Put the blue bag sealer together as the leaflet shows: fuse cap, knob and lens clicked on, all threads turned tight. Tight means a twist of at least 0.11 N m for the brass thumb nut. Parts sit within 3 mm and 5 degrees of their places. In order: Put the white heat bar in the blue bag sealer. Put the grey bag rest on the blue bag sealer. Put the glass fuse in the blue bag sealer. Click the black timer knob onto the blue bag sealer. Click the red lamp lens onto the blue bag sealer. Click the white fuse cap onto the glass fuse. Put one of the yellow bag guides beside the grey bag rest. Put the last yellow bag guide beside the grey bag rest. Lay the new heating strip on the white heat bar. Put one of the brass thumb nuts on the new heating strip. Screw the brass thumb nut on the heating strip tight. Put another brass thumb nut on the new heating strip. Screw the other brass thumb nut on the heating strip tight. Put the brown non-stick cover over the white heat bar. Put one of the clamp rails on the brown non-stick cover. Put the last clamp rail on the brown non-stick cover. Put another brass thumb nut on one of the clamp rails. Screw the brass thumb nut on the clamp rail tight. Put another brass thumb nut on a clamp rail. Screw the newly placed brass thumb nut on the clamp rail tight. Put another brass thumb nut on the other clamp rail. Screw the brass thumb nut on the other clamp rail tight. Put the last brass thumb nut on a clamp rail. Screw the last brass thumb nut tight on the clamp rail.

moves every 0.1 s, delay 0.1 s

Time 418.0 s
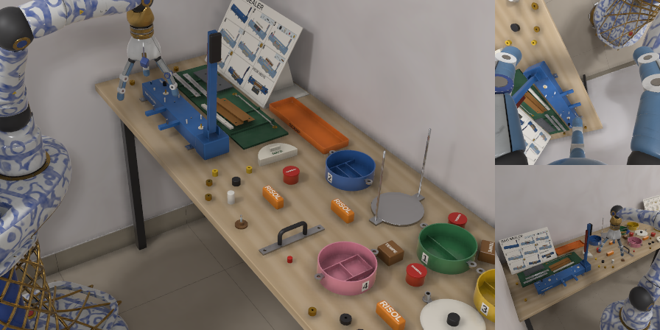C536 R432734666501600500407501537142t500418647i571541647m429541647e368670615

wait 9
R499500501
R495501508t500506500i495497500m505497500
R490502517t500512500i490494500m510494500
R483503530500501500500t500511500i490494500m510494500
R477504540500503500500t500509499i491495499m509495499
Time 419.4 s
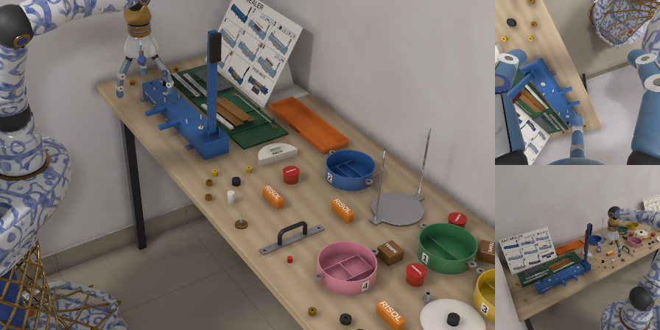C536 R427735674501600500407501537126t500429647i562535647m438535647e367668618

R474504545500509500500t500506500i491495500m509495500
R474504546501515500500t500505500i490495500m510495500
R473505546501519500500t500506500i490494500m510494500
R473505545501523500500t500507500i490494500m510494500
R474504546501525499500t500508500i490494500m510494500
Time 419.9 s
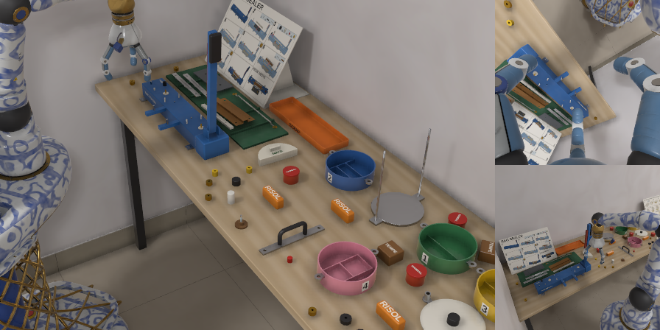C536 R412738699501600500422501563098t500439647i547527647m453527647e360662637

R474504545501525499500t500508500i490494499m510494499e466491552
R475503543502523500500t500508500i490494495m510494495e453496562
R478503541502521500500t500508500i490494491m510494491e456503558
R478504541501522499500t500508500i489494487m511494487e466508549
R477505543501524499500t500511496i490495491m510494491e471512543
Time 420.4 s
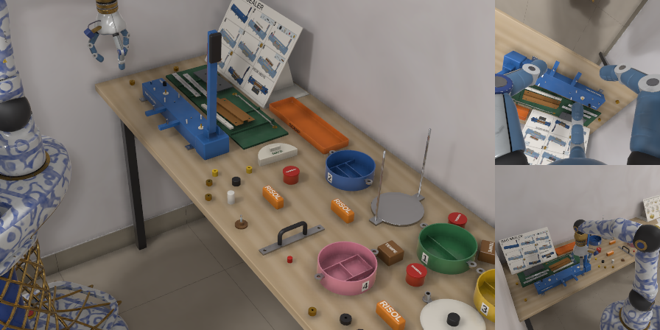C536 R398741723503600500457502590064t500451647i531518638m469518638e339661668

R474504546502525499500t500512492i490495495m509495495e474515541
R474504547502525500500t500512488i497498498m503498498
R475507546501524500500t500511490i496498499m504498499
R476512546501524499500t500510494i497498500
R478517545501525499500t500508497
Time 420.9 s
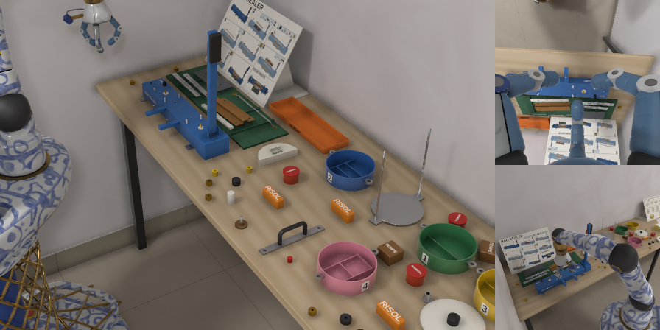C536 R384745748504600499503501600038t500470634i522513633m478513633e326672690

R480523543501525500500t500506499i499499500
R484529541501525500500t500495502i497498498m503498499e488532536
R487533539501524499500t500494501i500500499m501499500e490534535
R488536537501523499500t500501499e494534531
R489538536502523499500t500506499i501501501e498534528
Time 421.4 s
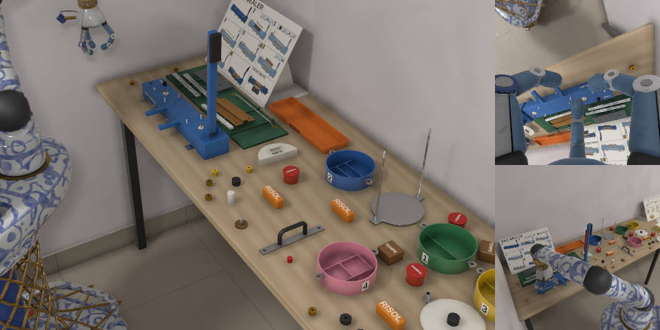C536 R375762770505600496548502588035t500470634i520512632m480512632e320690710

R490536534502519499500t500506499e500533525
R491534531501513500500e503531522
R492527525501507500500
R495518517
R498509509
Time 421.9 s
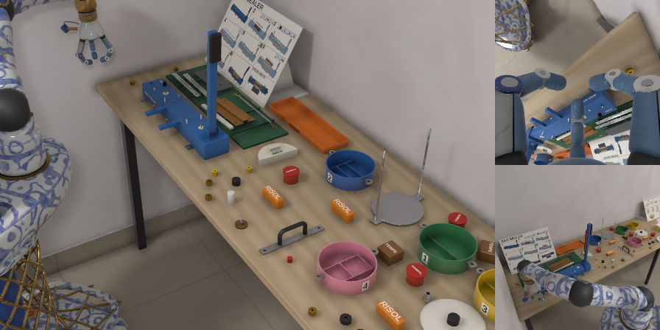C536 R370778785505600495566501575031t500476633i521512633m480512632e322705721

hold
hold
hold
hold
B501500496
B504500487
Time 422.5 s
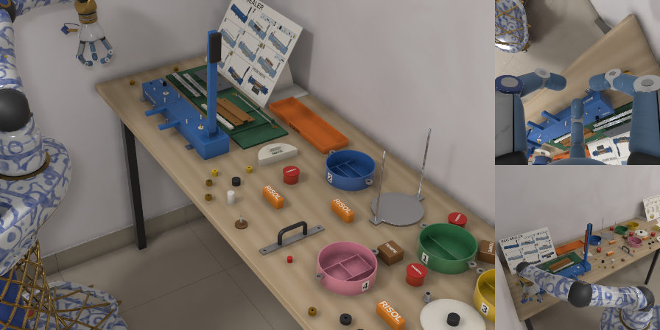C536 R370779786505600496566500575031t500476633i521512633m480512632e322706721

B508499475
B511498463
B514498452
B517498443
B519497436
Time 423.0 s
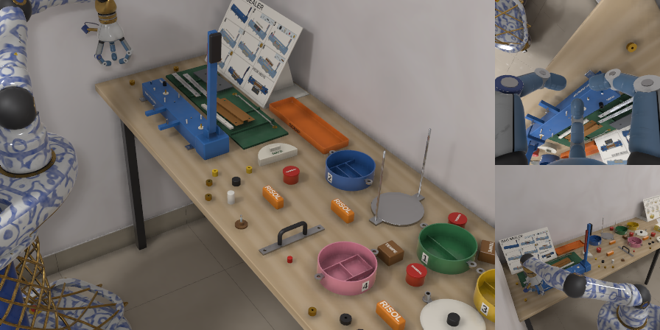C536 R393779785504600495575500566031t500476633i521512633m480512632e340706728

B521497430
B522497426
B522496426
B521496428
B520497431
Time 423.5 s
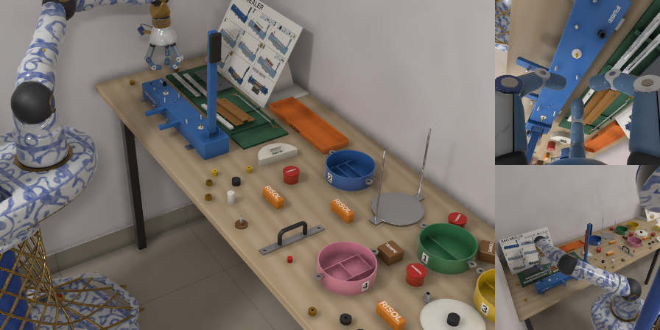C536 R439779773502600494590500543031t500476633i521512633m480512632e372706734

B518497437
B516498445
B514498455
B511499466
B506499478
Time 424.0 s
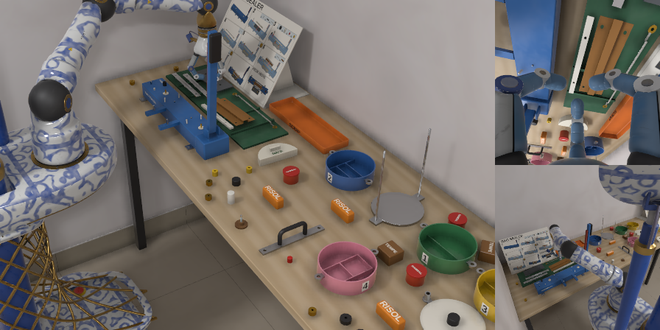C536 R471779756501600494597500523031t500476633i521512633m480512632e396706732

B503500490
hold
hold
hold
hold
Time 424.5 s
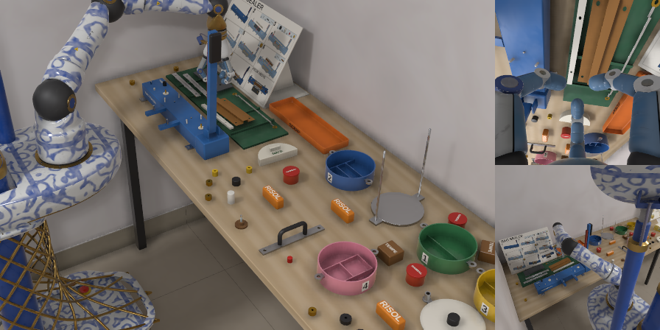C536 R475779753501600494598500520031t500476633i521512633m480512632e398706731

hold
R500506500500497500500
R500515500500493500500
R500527500500485500500
R499536500499478500500
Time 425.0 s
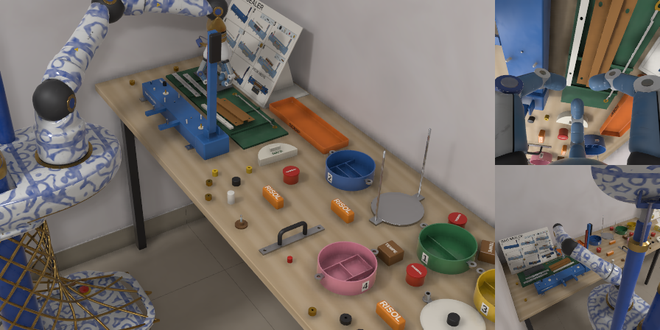C536 R475784754501600494596500528031t500476633i521512633m480512632e398707732

R500537500499480499500
R500533500500487499500e501513506
R500523500500494500500
R500514500
R500506499
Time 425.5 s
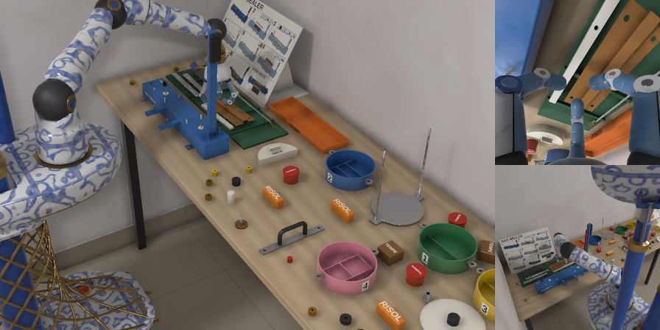C536 R474801754503600494586501552031t500476633i521512633m480512632e399713735

hold
hold
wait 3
R501499500
hold
hold
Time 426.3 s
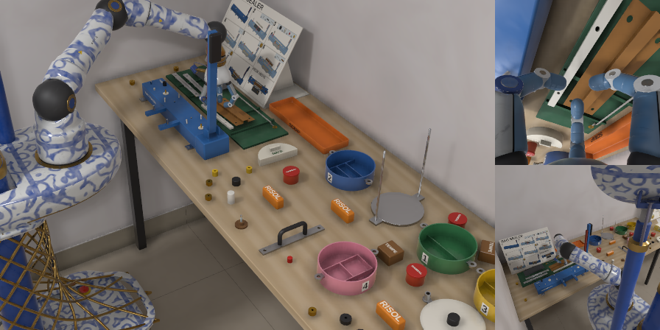C536 R475802754503600494586500551031t500476633i521512633m480512632e399713734

hold
R498506500
R496514501501499500500
R496518502
R497518501
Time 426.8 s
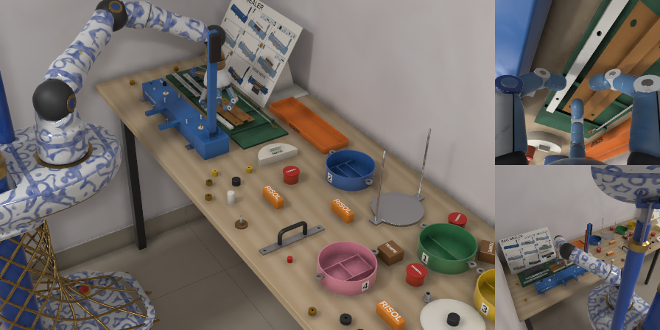C536 R473807754503600495585500552031t500476633i521512633m480512632e399715735

R499515500
R499510500
R499505500
R500501500
hold
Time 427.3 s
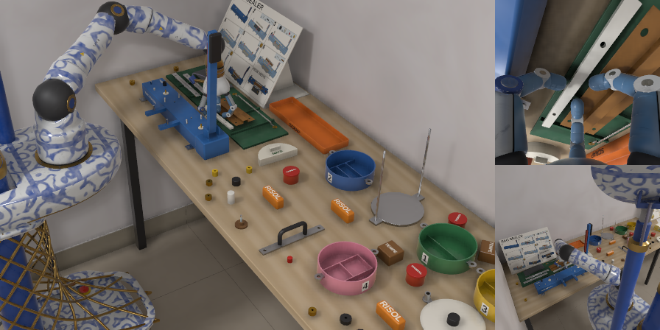C536 R473812754503600495585500552031t500476633i521512633m480512632e399717736

hold
Rt500502500i498498500m502499500
Rt500504500i496497500m504498500
Rt500504500i496497500
Rt500504500i495497500m504498500
Rt500504500i495498500m504498500
Ri495498500m504498500
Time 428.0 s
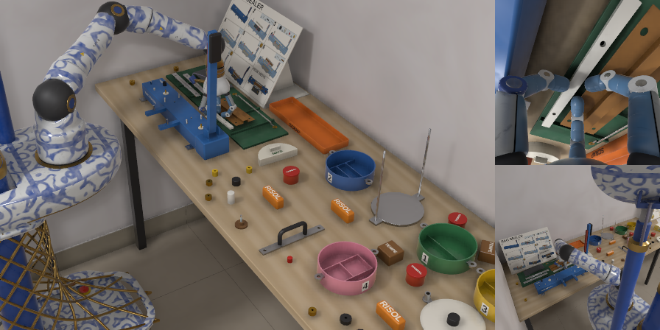C536 R473812754503600495585500552020t500482633i515509633m484509632e399717736

Rt500504500i495497500m504498500
Rt500499500i500499500m504497500
Rm504497500
Rm505496499
Rm505496499
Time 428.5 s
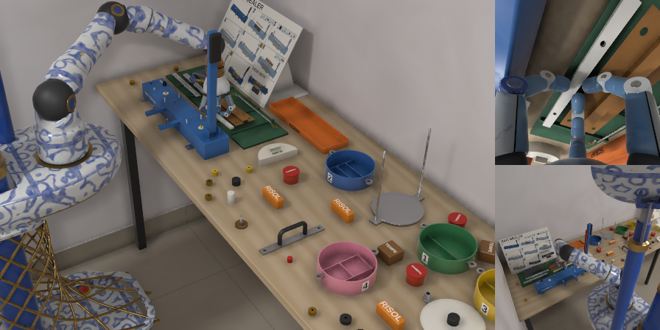C536 R473812754503600495585500552015t500481633i513508633m489507633e399717736

Rt500502499i497499498m501498498
Rt500505498i495497497m502497497
hold
hold
Ri499497499
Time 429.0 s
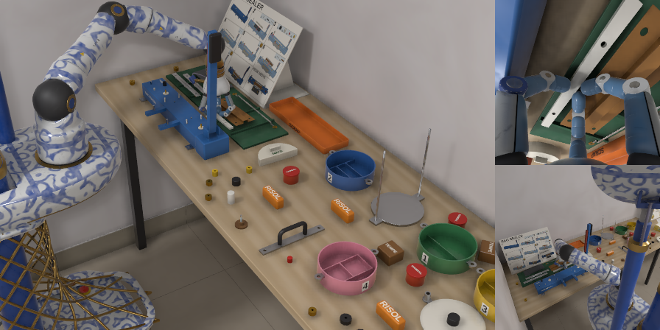C536 R473812754503600495585500552012t500482633i510507632m491507632e399717736

hold
hold
R500495500
R500488500e496496500
R500478499i498498499m502497498e494491499
R500468499
